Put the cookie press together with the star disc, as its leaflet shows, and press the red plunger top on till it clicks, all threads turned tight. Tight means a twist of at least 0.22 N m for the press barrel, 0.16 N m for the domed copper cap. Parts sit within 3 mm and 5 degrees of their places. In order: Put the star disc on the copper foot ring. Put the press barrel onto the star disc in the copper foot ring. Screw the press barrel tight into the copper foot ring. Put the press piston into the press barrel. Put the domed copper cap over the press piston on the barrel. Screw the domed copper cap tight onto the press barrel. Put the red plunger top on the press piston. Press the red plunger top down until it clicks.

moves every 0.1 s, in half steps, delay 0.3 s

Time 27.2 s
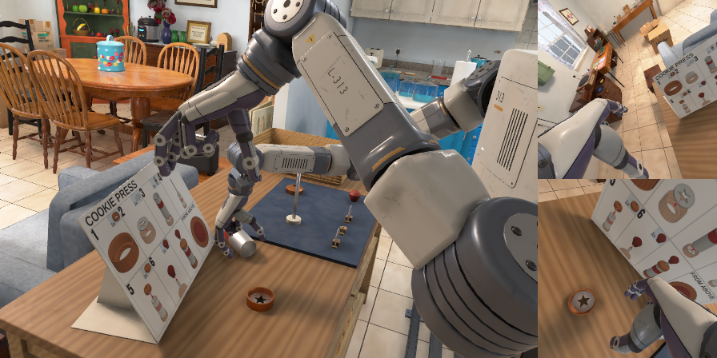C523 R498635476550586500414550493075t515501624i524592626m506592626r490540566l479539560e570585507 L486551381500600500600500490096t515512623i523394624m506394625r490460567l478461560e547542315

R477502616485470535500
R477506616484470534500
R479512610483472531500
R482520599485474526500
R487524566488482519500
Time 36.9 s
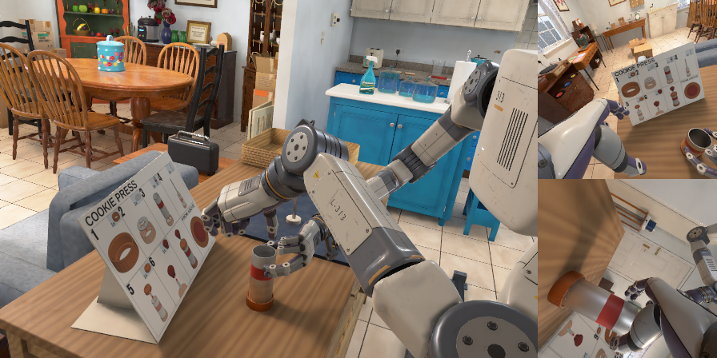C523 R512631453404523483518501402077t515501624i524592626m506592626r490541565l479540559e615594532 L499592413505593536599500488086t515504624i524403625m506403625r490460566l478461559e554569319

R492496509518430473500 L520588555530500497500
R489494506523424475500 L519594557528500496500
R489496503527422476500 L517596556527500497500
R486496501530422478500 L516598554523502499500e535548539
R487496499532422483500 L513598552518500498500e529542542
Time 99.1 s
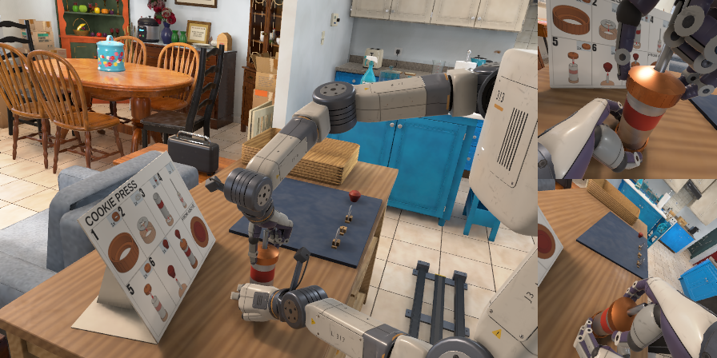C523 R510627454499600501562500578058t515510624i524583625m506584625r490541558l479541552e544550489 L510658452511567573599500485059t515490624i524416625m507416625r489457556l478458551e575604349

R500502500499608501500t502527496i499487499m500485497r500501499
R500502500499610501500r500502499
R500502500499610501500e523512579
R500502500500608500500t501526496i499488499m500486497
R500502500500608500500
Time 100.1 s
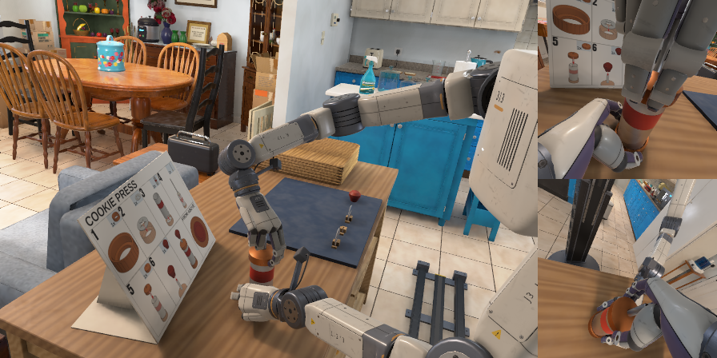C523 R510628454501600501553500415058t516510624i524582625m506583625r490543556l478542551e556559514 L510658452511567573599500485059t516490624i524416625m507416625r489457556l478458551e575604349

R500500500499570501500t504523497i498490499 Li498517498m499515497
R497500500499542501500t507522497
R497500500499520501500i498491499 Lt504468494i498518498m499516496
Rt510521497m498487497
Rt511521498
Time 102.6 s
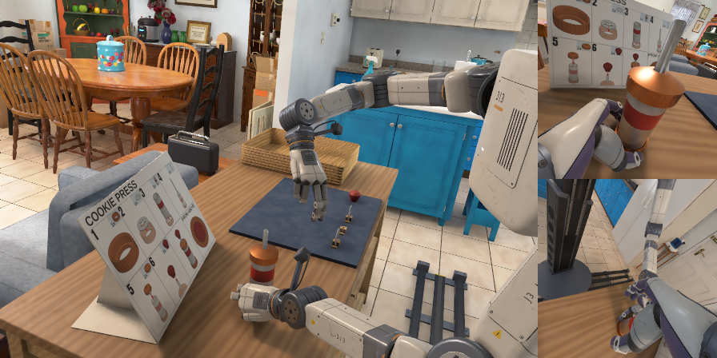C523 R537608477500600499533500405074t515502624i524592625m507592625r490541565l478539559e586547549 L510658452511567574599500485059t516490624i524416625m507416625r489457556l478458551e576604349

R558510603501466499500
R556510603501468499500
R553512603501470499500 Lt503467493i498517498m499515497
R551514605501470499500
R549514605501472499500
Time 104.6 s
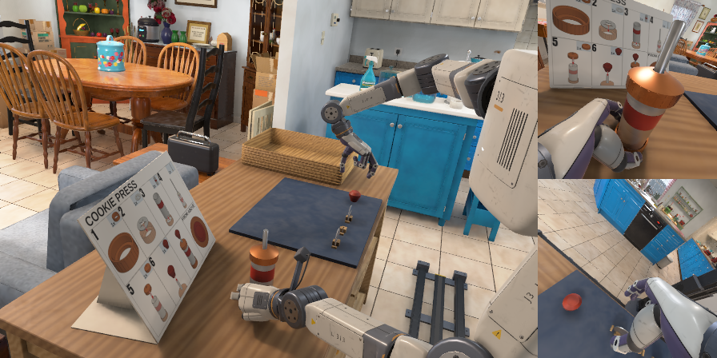C523 R588623582500600499596500472074t515502624i524592625m507592625r490540566l478539559e627535561 L510658452511567574599500485058t515490624i524416625m506416625r489457556l478458551e575604349

R519554557501488501500e463526496
R506542529
R503532508
R499518501
R499510499
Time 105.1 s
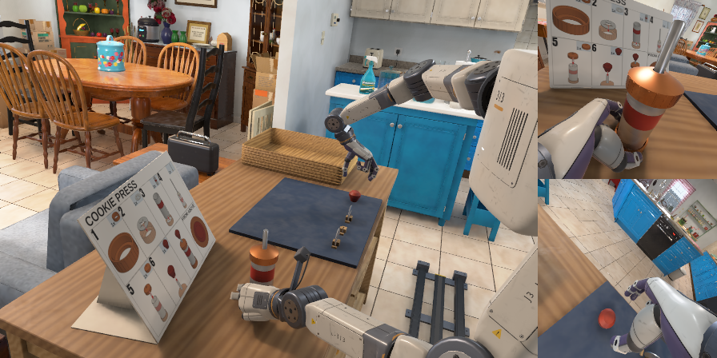C523 R595635602500600499599500485074t515502624i524592625m507592625r490540566l478539559e620540561 L510658452511567573599500485058t515490624i524416625m506417625r489457556l478458551e575604349

hold
hold
hold
R500506500t500512500i500489500m500488500
R500514500
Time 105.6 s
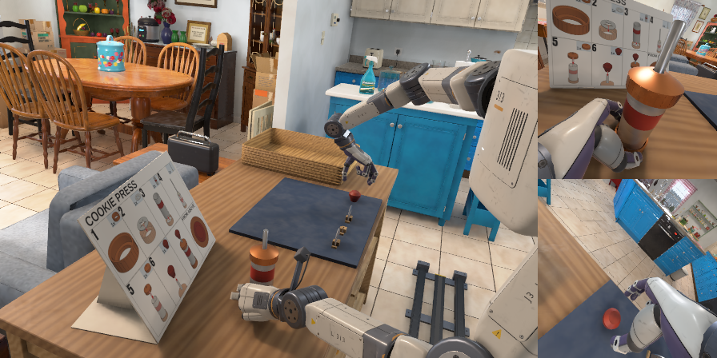C523 R595638602500600500599500485074t515502624i524592625m507592625r490540566l478539559e618543560 L510658452511567574599500485058t515490624i524416625m506416625r489457556l478458551e575604349

R499526499t500505500i500499500m500499500
R500534497t501515499i499494500m500494499r500501498l501500499
R501538499t500503500i500497500m500497500r500501500l501500500
R500540500t501514498i500490499m499490499r500500498l500500499
R500534500t499495501i501500500m500500501r500500501l500500501
R499530499t499494501i500502500
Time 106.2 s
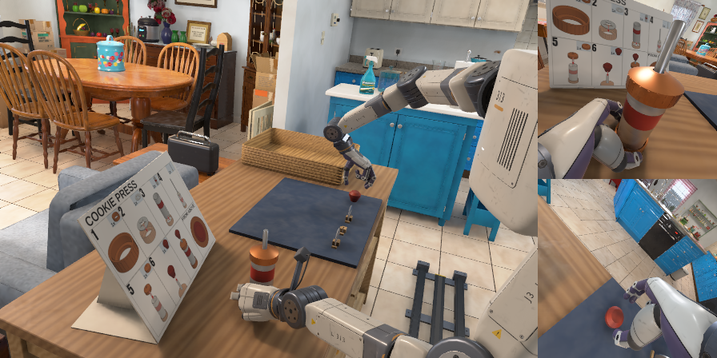C523 R595643602500600500599500485054t515514624i523583626m507583625r490540566l479539559e616545559 L510658452511567574599500485058t515490624i524416625m506416625r489457556l478458551e575604349

R500520500
R500512500i500501500
hold
R499502499
hold
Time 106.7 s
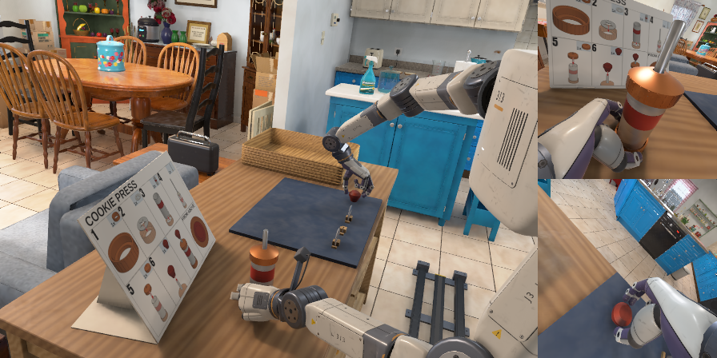C523 R595651602500600500599500485049t515515625i524580625m506579626r490540566l479539560e612551557 L510658452511567574599500485058t515490624i524416625m506416625r489457556l478458551e575604349

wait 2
Rt500512500i500488500m500488500
hold
Rt500504499i500499499m500498499
Rt501509498i499499499m500499498r500500499l500500499
Rt502516496i499495498m499496497r500500497l500500497
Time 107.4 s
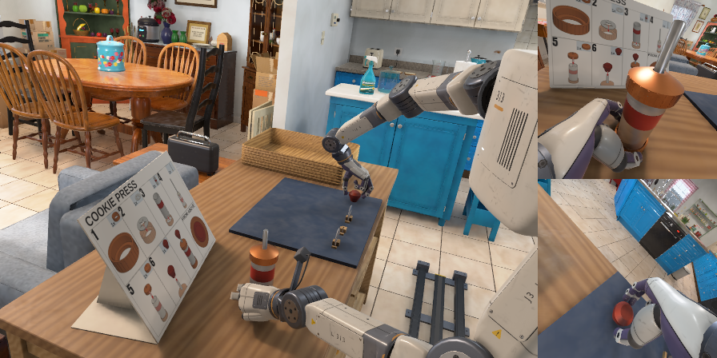C523 R595652602500600500599500485045t515517625i524577626m507577626r490540566l479539560e611552557 L510658452511567574599500485058t515490624i524416625m506416625r489457556l478458551e575604349

Rt502518496i499491499m499492498l501500497
R500496500t501516497r500500497
R500488500i499490499m500491498r500500497l501501498
R499470499i499490498l500500498
R494446492t501516496m500492498r500500497l500500498
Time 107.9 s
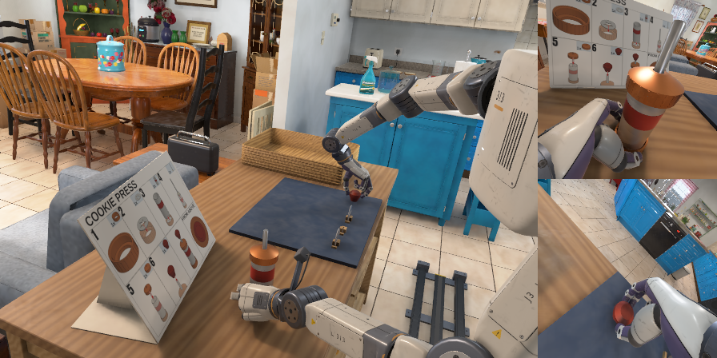C523 R595652602500600500599500485037t515522624i524575625m506574625r490540564l479539557e611552557 L510658452511567574599500485058t515490624i524416625m506416625r489457556l478458551e575604349

R486428474501504499500t501517496m500493498l500500498
R473420452500510500500r500501497l500501498
R462424431499514499500
R456430420499516499500r500501498l500501498
R451442414499516499500
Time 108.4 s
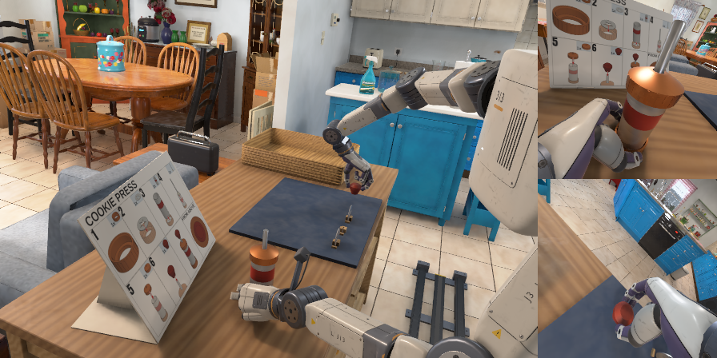C523 R594642600500600500599500484037t515521624i524574625m506572625r490540560l479540554e617544560 L510658452511567574599500485058t515490624i524416625m506416625r489457556l478458551e575604349

R447448410500516500500r499501498
R446452407500516500500
R446454404499518499500
R446458401497518500500
R445462403497516500500
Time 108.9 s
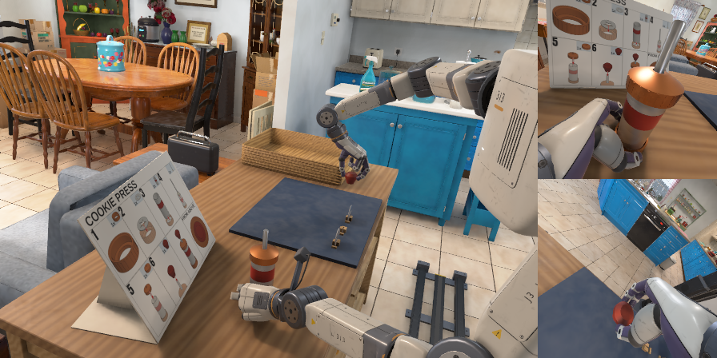C523 R583625580500600501596500472037t515521624i524574625m506573625r490542557l478541551e623537561 L510658452511567574599500485058t515490624i524416625m506416625r489457556l478458551e575604349

R445464403500514500500
R443466401499514499500e461506495
R443470401499516499500e457502494
R443470401499514501500
R443472401499514501500 Lt501469494m500514498
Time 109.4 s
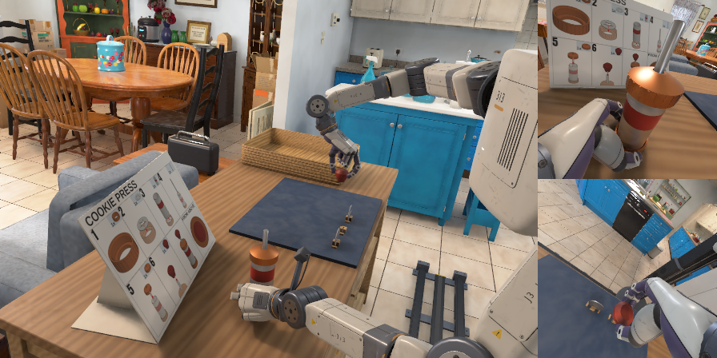C523 R569614556500600501591500458037t514521624i524574625m506573625r490542556l478541551e618538561 L510658452511567573599500485058t515490624i524416625m506416625r489457556l478458551e575604349

R445472403499512499500
R443474398499512499500
R443476398499512501500
R443478398499512501500
R443478398500510500500
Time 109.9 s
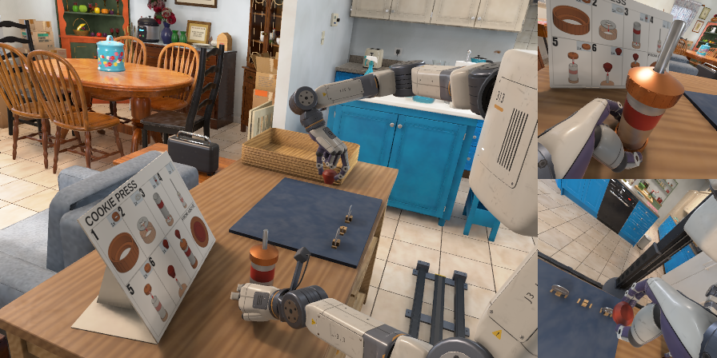C523 R554607531501600501585500448037t514521624i524574625m506573625r490542556l478541551e606540558 L510658452511567573599500485058t515490624i524416625m506416625r489457556l478458551e575604349

R443480398500508500500
R442480400499506501500e424502459
R442482400499504501500
R443484398500504500500
R443488398
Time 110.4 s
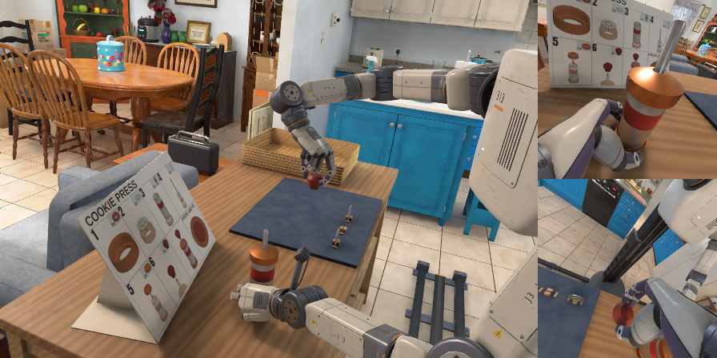C523 R540601505501600501580500440037t514521624i524574625m506573625r490542556l478541551e588543551 L510658452511567573599500485058t515490624i524416625m506416625r489457556l478458551e576604349

R442490397
R442492397499500501500
R442496397
R445504400
R448514405
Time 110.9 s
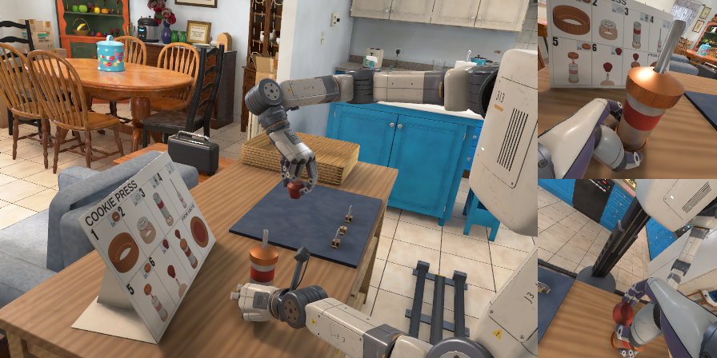C523 R525597479501600501578500438037t514521624i524574625m506573625r490542556l478541551e568544537 L510658452511567573599500485058t515490624i524416625m506416625r489457556l478458551e576604349

R459520426
R476524457
R491522484
R497518497
R499512501
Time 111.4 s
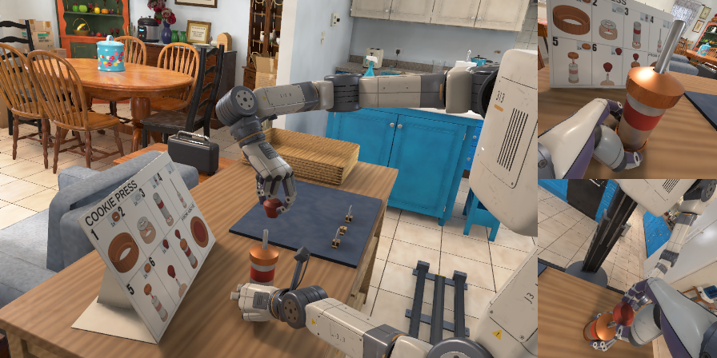C523 R511599455501600501578500438037t514521624i524574625m506573625r490542556l478541551e553546516 L510658452511567574599500485058t515490624i524416625m506416625r489457556l478458551e576604349

hold
hold
hold
hold
hold
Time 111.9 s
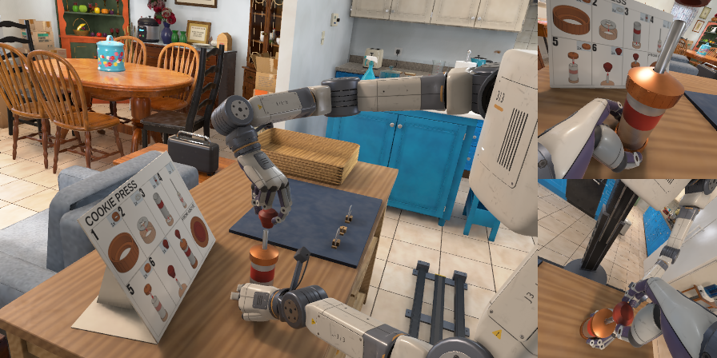C523 R510603453501600500578500438037t514521624i524574625m506573625r490542556l478541551e552548513 L510658452511567573599500485058t515490624i524416625m506416625r489457556l478458551e575604349

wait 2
R500502500
R497504500 Lt503470495
R496506502501500499500
R496508502
R497512500501500499500
R499516501 Lt502468494
R499516501
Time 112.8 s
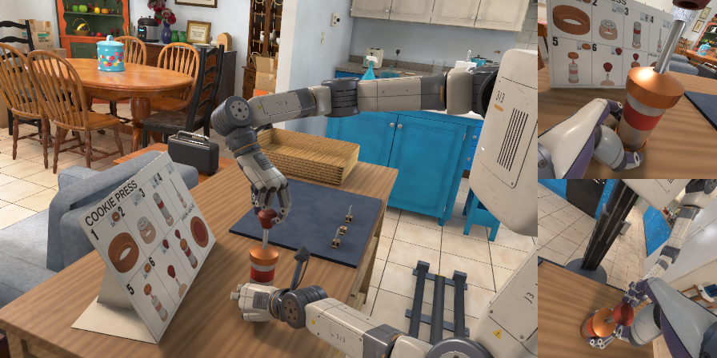C523 R510603454501600501578500438037t514521624i524574625m506573625r490542556l478541551e552548513 L510658452511567573599500485059t515490624i524416625m506416625r489457556l478458551e575604349

R500516500
R500516500 Lt503467493i499517498
R500514500
R500508500
R500506500
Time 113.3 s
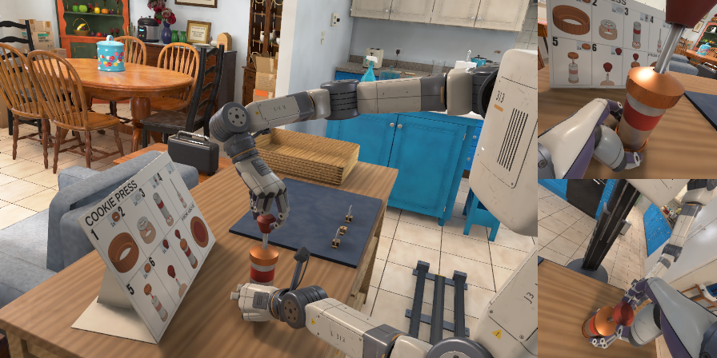C523 R509607454501600501578500438037t514521624i524574625m506573625r490542556l478541551e551549512 L510658452511567573599500485059t515490624i524416625m506416625r489457556l478458551e575604349

hold
Lt503468494
hold
hold
Rt502527492i498486497m501489497r500501500 Lt503469494i498516498
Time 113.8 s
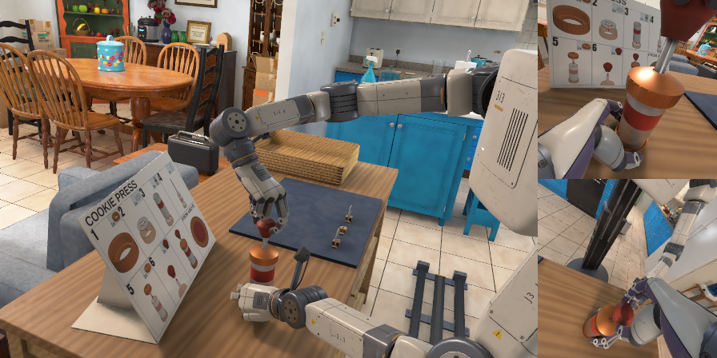C523 R509609454501600501578500438037t514521624i524574625m506573625r490542556l478541551e552551511 L510658452511567573599500485058t515490624i524416625m507416625r489457556l478458551e576604349

R500502500t503537486i497480494m500484494
R500506500t504538486m500483494
R500508500t505538486i498478494m499481494
R500510500
R499514501t505538485
R499516501
R500520500t505537486i497479494m500483494
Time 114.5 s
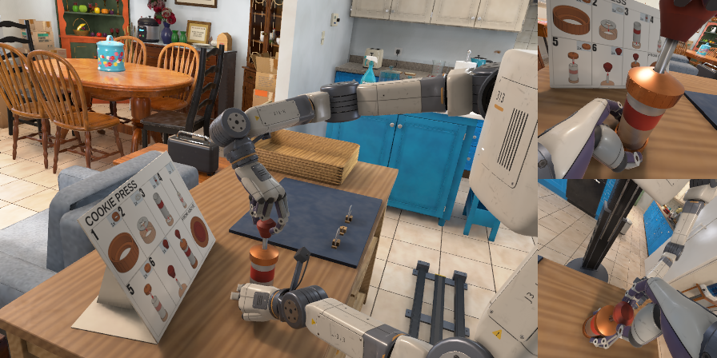C523 R509609454501600501578500438035t514522624i524573625m506572625r490543556l478541551e552551511 L510658452511567573599500485058t515490624i524416625m506416625r489457556l478458551e575604349

hold
hold
Ri497482496m499483494
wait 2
R500516503t502519495i499490498m500491497
Rt500499500i500499500m500499500
R500514503t500498500i500502500m500502500
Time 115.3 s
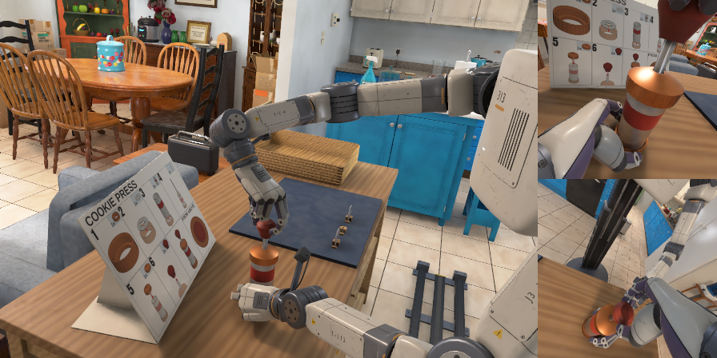C523 R509610454501600501578500438035t514522624i524573625m507572625r490543556l478541551e552551511 L510658452511567573599500485058t515489624i524416625m506416625r489457556l478458551e575604349

Rt500496500i500504500m500504500
R500500500t501493500i500507500m500507500r500499502l500499502
Rt501495500i500504500r500499504l500499504
R500494500i499500500m500502500r500499503l500499503
R500494500r500499506l501499505
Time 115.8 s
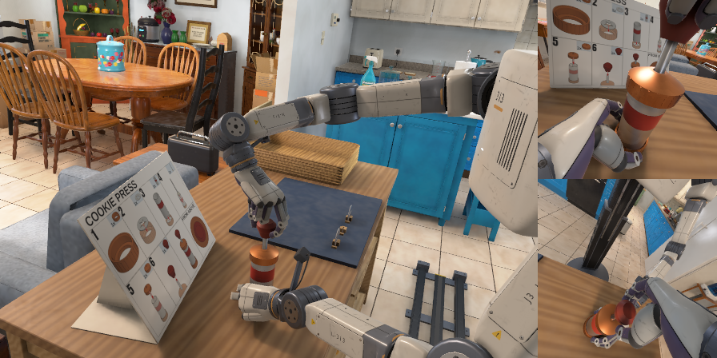C523 R509611454501600501578500438042t514519624i525577625m507575625r490543556l478541551e552552511 L510658452511567573599500485058t515490624i524416625m506416625r489457556l478458551e576604349

R500486500
R500480500t500501500r500499505l501499504
R500474500r500500502l500500502
R500476500r500500501
R500480500r500500501
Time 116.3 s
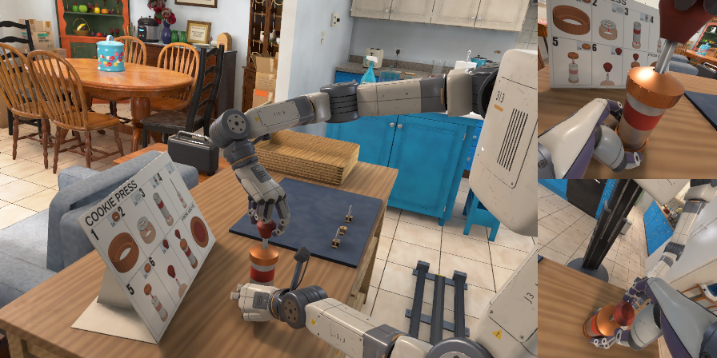C523 R509609454501600501578500438049t515515624i524578625m507579625r490541564l479539558e552551511 L510658452511567573599500485058t515490624i524416625m506416625r489457556l478458551e576604349

R500486500
hold
hold
R497500500
hold
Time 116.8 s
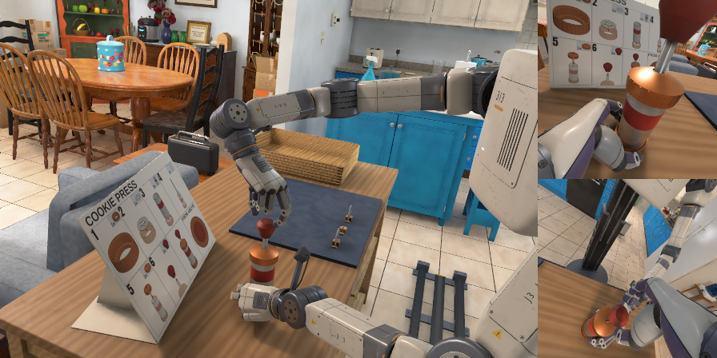C523 R510604454501600501578500438048t515515624i524578625m507579625r490540566l478539560e552548512 L510658452511567573599500485058t515490624i524416625m506416625r489457556l478458551e576604349

hold
Rt500512500i500488500m500489500
hold
Rt500510500i500493500m500489500
Rt501507499i500497499m499497499r500500499l501500499
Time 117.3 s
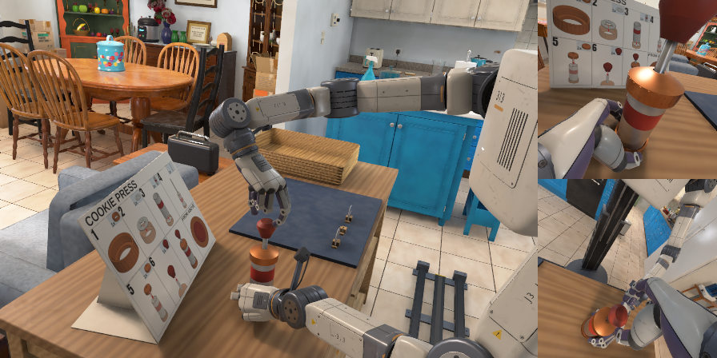C523 R509604454501600501578500438047t515516624i524578625m507578625r490540566l478539560e551548512 L510658452511567573599500485058t515490624i524416625m506416625r489457556l478458551e576604349

Rt500501500i500498500m500498500r500500499l501500500
Rt501506498i499495499m500496499l500500499
Rt502517495i499490498m500490497r500500497l500500498
Rt500502500i500499500m500499500r500500501l500500501
R500502500t500507498i500497499m500497499r500500499l500500499
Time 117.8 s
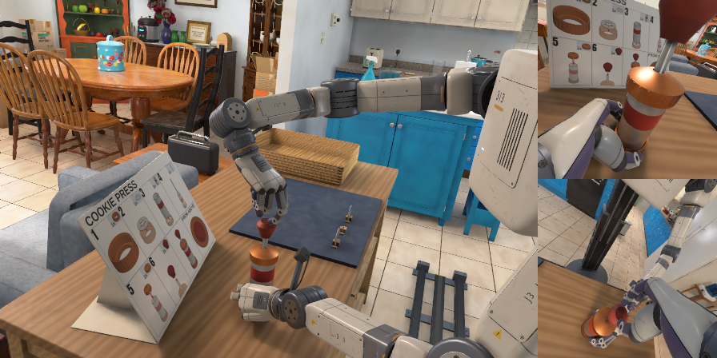C523 R509604454501600501578500438022t515529624i524566625m506566625r490540565l479539559e551548512 L510658452511567573599500485058t515490624i524416625m506416625r489457556l478458551e576604349

R500504500t499489503i501506501m500505502r500500502l500500501
R500508500
R500510500
R500514500i500501501m500502501
R500518500m500503502
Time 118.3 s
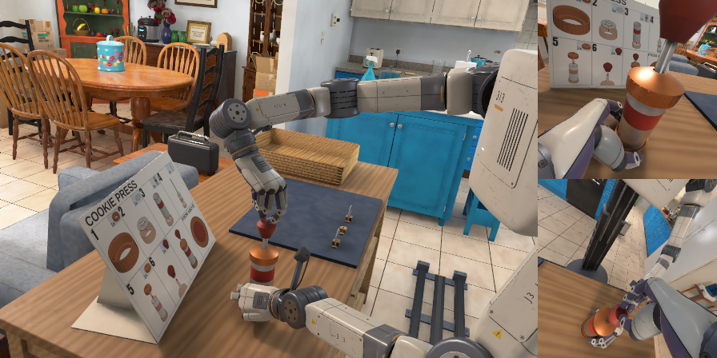C523 R509604454501600501578500438014t515534623i523563624m506563624r490540565l478539559e551548512 L510658452511567573599500485058t515490624i524416625m506416625r489457556l478458551e576604349

R499520501
R497522503m500505504
Rm500507505
hold
Rm500509506
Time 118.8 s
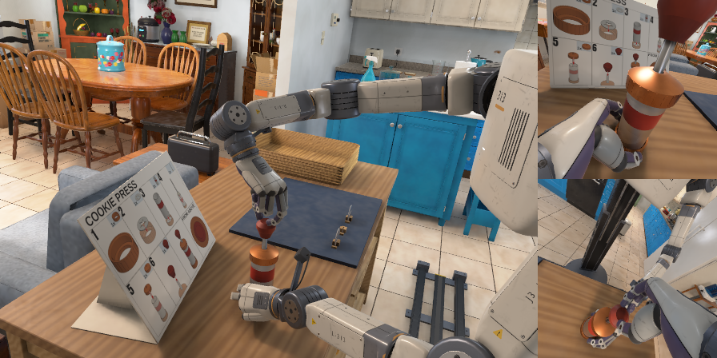C523 R510605453501600500578499438020t515528624i524565626m506561622r490540566l478539559e551549512 L510658452511567573599500485058t515489624i524416625m506416625r489457556l478458551e575604349

hold
Rm500510507
R499522504t500501501m500511507
R499524504m500512507
R497528503m500513507
R497532503m501514507
Rm501515507
R498534506m501516508
Rt499501499m500517508
Rm500518508
hold
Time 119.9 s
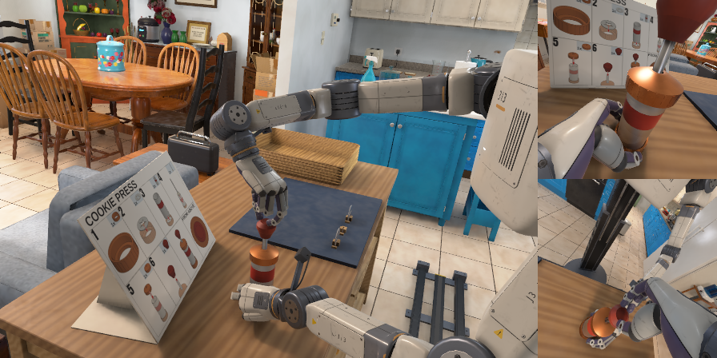C523 R510605453501600499578499438020t515528625i524565626m506562623r490540566l478539559e551549512 L510658452511567573599500485058t515489624i524416625m506416625r489457556l478458551e575604349

Rm500519508
R499528504
R499520504m500519508
R497512503t501500500m500519508 Lt504470494
R499506504m500519507
R500504503
Rm501514504
Rm501509502
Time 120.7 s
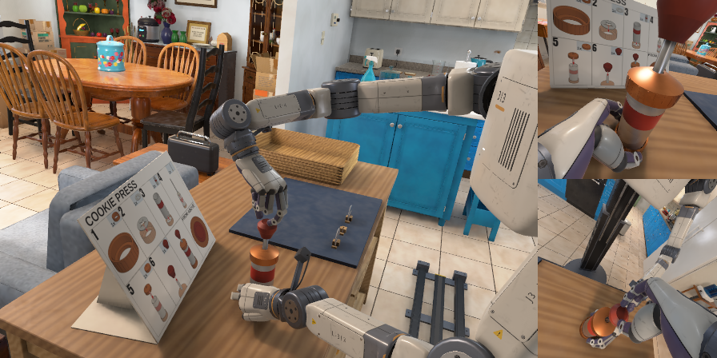C523 R509604453501600500578499438021t514529624i524565626m506566626r490540566l478539559e551549512 L510658452511567573599500485059t515489624i524416625m506416625r489457556l478458551e575604349

Rm501507501
Rm500505501
Rm500503501 Lt505471495i498515499m499513498
Rt500492500i500507500m500510500
Rt500485500i500515500m500520498
Rt500486500m500522498
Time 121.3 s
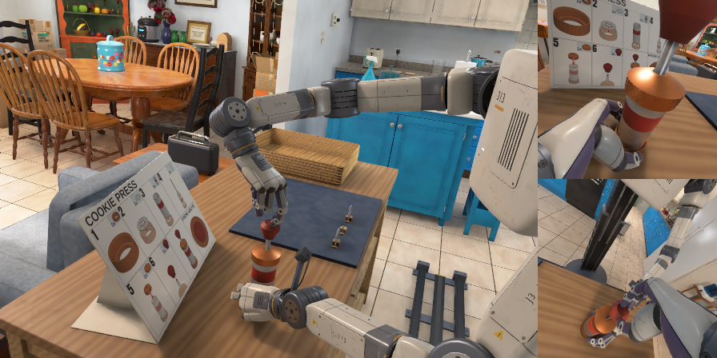C523 R509603454501600500578499438025t515529624i524565626m507572628r490540566l478539559e551548512 L510658452510567574599501485058t515490624i524416625m507416625r489457556l478458551e576604349

Rm500507498 Lt503470494i498517498
Rm500493499 Lt502468494m500514498
Rm500490500
hold
R499504501
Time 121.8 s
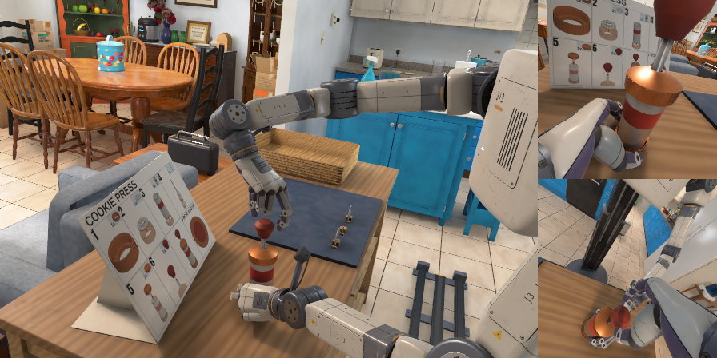C523 R509605454501600501578500438056t515514624i524580626m506590626r490540566l478539559e551549512 L510658452511567573599500485059t517490624i523416625m506417625r489457556l478458551e576604349

R499508501
R500514500
R500516500
R500516500
R500514500
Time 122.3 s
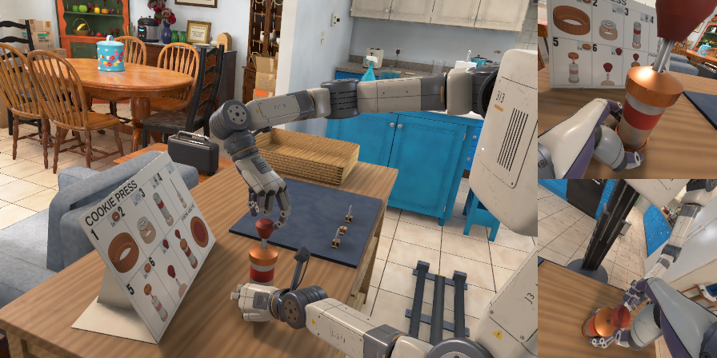C523 R509605454501600501578500438052t515513624i524580626m506581626r490540566l478539559e551549512 L510658452511567573599500485058t516490624i523416625m506417625r489457556l478458551e576604349

R500512500
Lt501468493i499517498
hold
hold
Rt500507500i500493500m500492500
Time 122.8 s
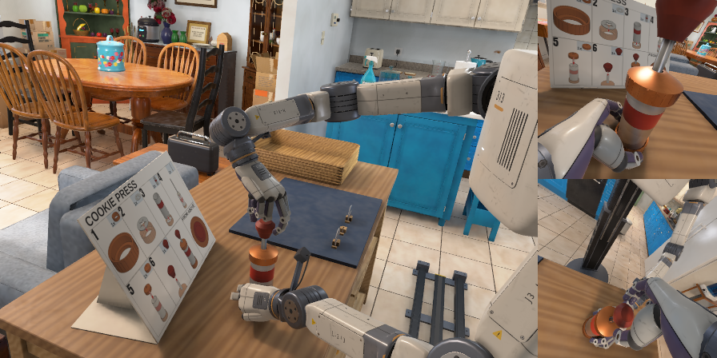C523 R509609454501600501578500438052t515513624i524580626m506581626r490540566l478539559e552551511 L510658452511567573599500485058t516490624i523416625m506417625r489457556l478458551e576604349

Rt500512500i500488500m500487500
Rt500511500i500489500 Lt502469494i499516498m500513497
Rt500499500i500499500m500499500
Rt500507499i499497499m500497498r500500499 Lt502470495m500513498
Rt501516497i499493498m500493497r500500497l501500497
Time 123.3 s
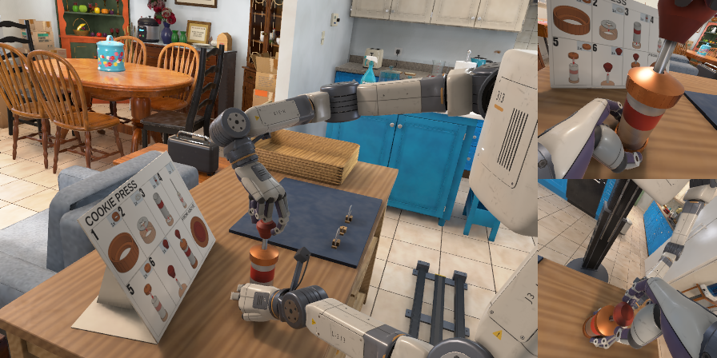C523 R509609454501600501578500438040t515519624i524574626m506574626r490540566l478539559e552551511 L510658452511567573599500485058t515490624i524416625m506417625r489457556l478458551e576604349

Rt502521495i499490497m500490496
Rr500500497
Rt502521495i499488498m499488497r500500497l501501498
Rl501501498
Ri498488498r500500497l500500498 Lt503469494
Rl500500498
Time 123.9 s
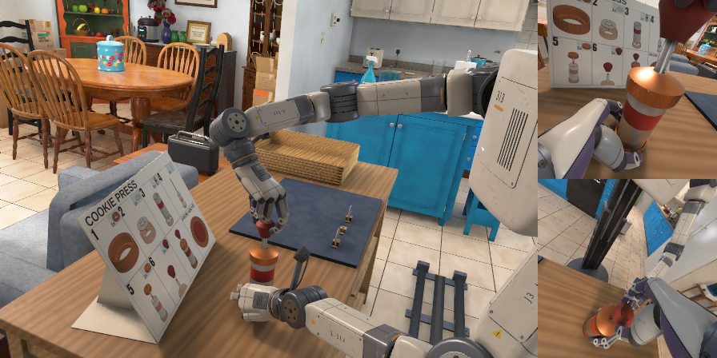C523 R509609454501600501578500438037t515520624i524572625m507572625r490540563l479539556e552551511 L510658452511567573599500485059t515490624i524416625m507416625r489457556l478458551e575604349

R499496499r500501497l500500498
R500486500
R499470501m500489496r500501498l500501498
R499458501
R500452500
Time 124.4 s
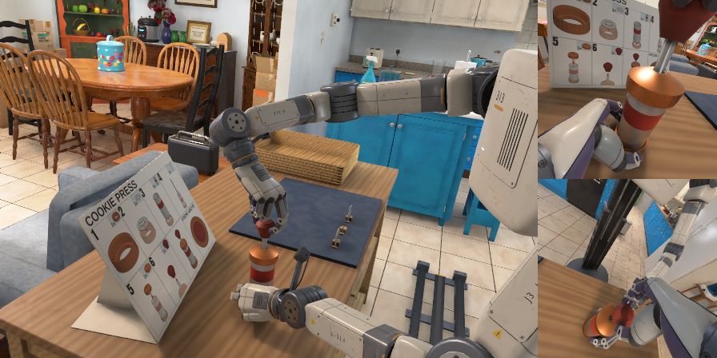C523 R509609454501600501578500438036t515520624i524572626m506571626r490540559l479540553e552551511 L510658452511567573599500485058t515490624i524416625m507416625r489457556l478458551e575604349

R500452500t501521495r499501499l500501499
R500460500
R500472500
R500484500r500502499
hold
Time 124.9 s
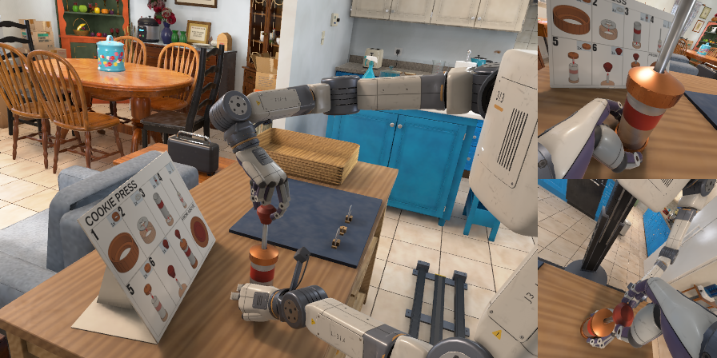C523 R509599454501600501578500438036t515520624i524572626m506571626r490541557l478541551e551546513 L510658452511567573599500485058t515490624i524416625m507416625r489457556l478458551e575604349

hold
R500502500
R500512500
R500524500
R500540500
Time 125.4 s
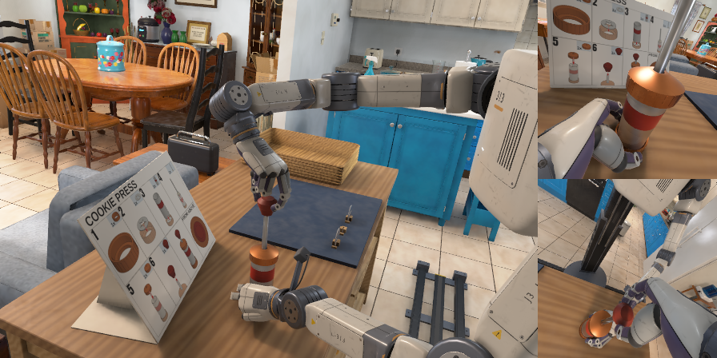C523 R509595454501600501578500438036t515520624i524572626m506571626r490543556l478542551e551544513 L510658452511567573599500485058t515490624i524416625m507416625r489457556l478458551e576604349

R500550500
R500550500
R500542500
R500526500
R500518500
